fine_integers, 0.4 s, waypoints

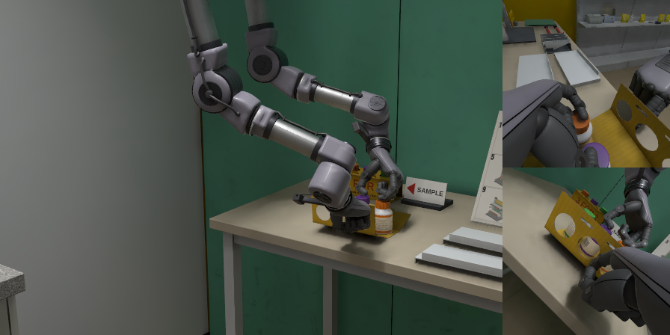R 371 -98 24, 6 15 -99, 16 97 16, 0, tips 33 78 94, 26 108 122, 5 40 64, -11 37 59, -27 36 54. L 400 57 81, -34 -50 -80, -89 44 11, 23, tips 16 -20 108, 23 -72 109, 5 -44 74, -11 -40 66, -27 -37 59. Base. Camera 717 -1825 676, -31 92 -26, 95 31 -2
37093,-9772,2365,2529,30766,2471,0,3266,7820,9428,2622,10778,12178,500,4009,6383,-1119,3718,5916,-2682,3607,5423,40045,5718,8123,13656,-21235,3271,2255,1557,-2045,10843,2322,-7216,10912,500,-4384,7401,-1133,-4035,6574,-2702,-3750,5929,0,0,0

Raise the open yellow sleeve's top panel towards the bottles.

38305,-7691,5365,1557,30523,3208,0,3285,7834,9432,2621,11117,12082,500,4012,6375,-1098,3739,5937,-2655,3615,5415,40070,5748,8014,13685,-21229,3219,2321,1542,-2016,10878,2315,-7398,11022,500,-4390,7395,-1154,-4039,6562,-2733,-3756,5894,-22,-10,-2
